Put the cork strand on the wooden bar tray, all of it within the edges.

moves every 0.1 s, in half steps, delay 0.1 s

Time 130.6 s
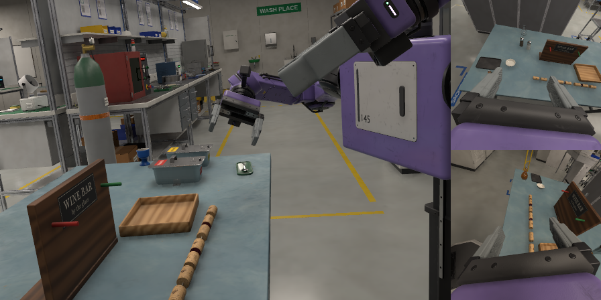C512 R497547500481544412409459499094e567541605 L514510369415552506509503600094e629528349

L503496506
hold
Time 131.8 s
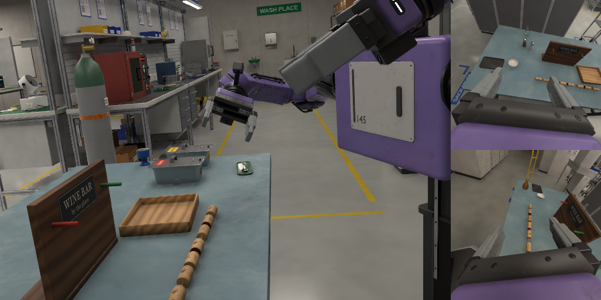C512 R496540494485533407409458499094e561539605 L515509368415552506509503600094e629527348

R464394432449500505500e426444498
R443390432448510504500e418438493
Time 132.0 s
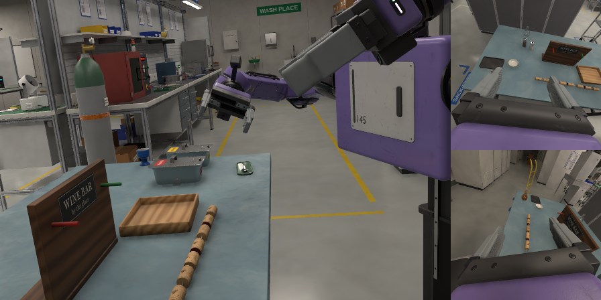C512 R495535491487524404410457502094e558536605 L515509368415552506509503600094e629527348

R419400432452522500500e407432484
R395420435462536495500
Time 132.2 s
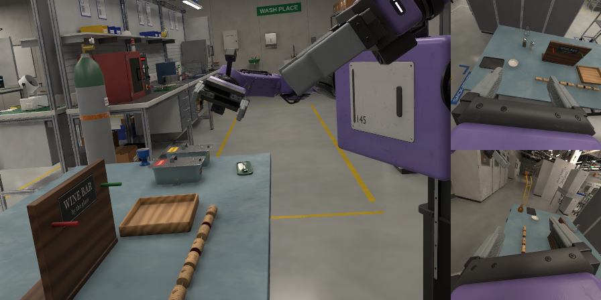C512 R491526485485511402410456509094e552532605 L515509368415552505508503600094e629527348

R376454434477548487500
R366496436496556480500
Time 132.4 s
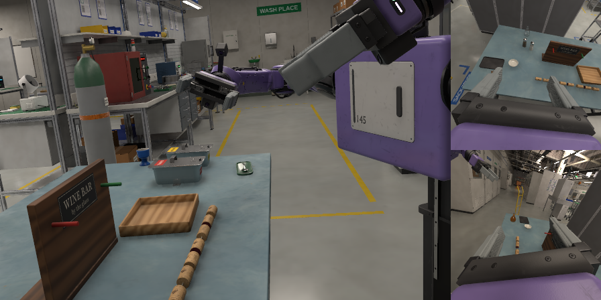C512 R481519479474499403411461524094e541524602 L515509368415552505508503600094e629527348

R368546440517558475500e392426440
R385592445539556468500e396430430
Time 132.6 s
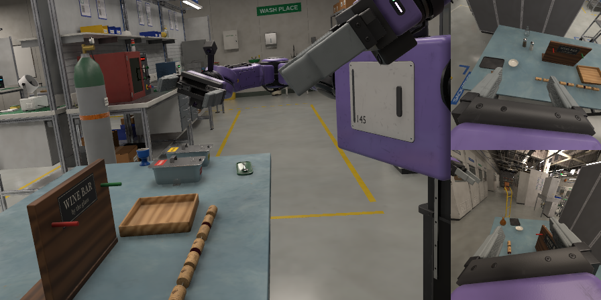C512 R473519475464501407413465534094e537520600 L515509368415552505508503600094e629527348

R417638452562550461500e401436422
R458672460581538455500e406440413
